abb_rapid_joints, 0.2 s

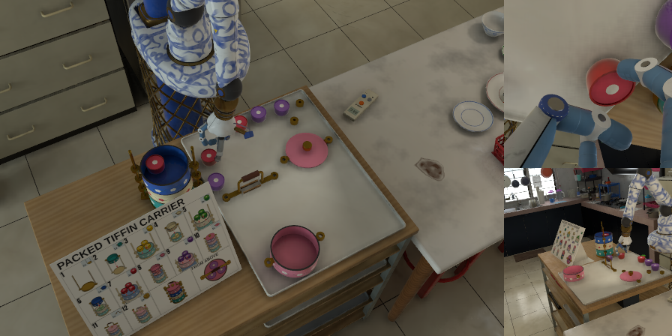R joints -8 31 -12 133 -25 16 106, 393 -71 50, 2 -22 -97, 10 -97 22, 55, tips 0 28 102, 33 19 147, -34 20 146. Torso joints 581. Base. Camera 1308 -420 1419, -49 25 -84, 46 89 -1
MoveAbsJ [-7.8,30.6,-11.7,133.3,-24.9,16.3,106.0], vmax, fine, tool0;
g_MoveTo 54.8;
Set_thumb [0.0,28.0,102.2];
Set_index [33.4,19.1,147.1];
Set_middle [-34.5,19.5,146.2];
Set_torso [581.1];
Set_base [0.0,0.0,0.0];

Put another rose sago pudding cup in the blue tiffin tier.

MoveAbsJ [-7.2,33.3,-12.5,132.7,-25.3,13.9,105.7], vmax, fine, tool0;
g_MoveTo 54.9;
Set_thumb [0.0,27.9,102.3];
Set_index [33.7,19.2,147.1];
Set_middle [-34.5,19.6,146.1];
